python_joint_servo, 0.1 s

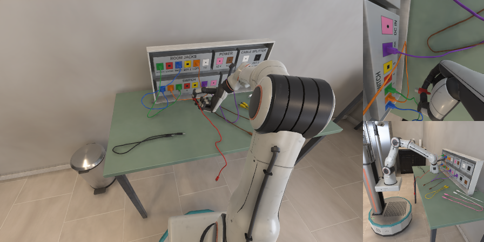R joints 19 20 95 22 81 45, 682 26 101, 31 93 -20, 3 -22 -97, 0, tips 22 52 155, 26 79 157, 9 64 89, -14 61 79, -31 59 72. Torso joints 313. Base. Camera 23 148 583, 71 -7 -70, -10 -100 0
arm.servo_j([0.328, 0.344, 1.659, 0.384, 1.415, 0.785])
arm.gripper.move(0.000)
arm.move_thumb(0.022, 0.052, 0.155)
arm.move_index(0.026, 0.079, 0.157)
arm.move_middle(0.009, 0.064, 0.089)
arm.move_ring(-0.014, 0.061, 0.079)
arm.move_little(-0.031, 0.059, 0.072)
torso.move(0.313)
base.move(0.000, 0.000, 0.000)

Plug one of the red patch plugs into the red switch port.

arm.servo_j([0.361, 0.411, 1.631, 0.466, 1.523, 0.703])
arm.move_thumb(0.029, 0.087, 0.132)
arm.move_index(0.033, 0.047, 0.133)
arm.move_ring(-0.015, 0.061, 0.079)
arm.move_little(-0.030, 0.059, 0.072)
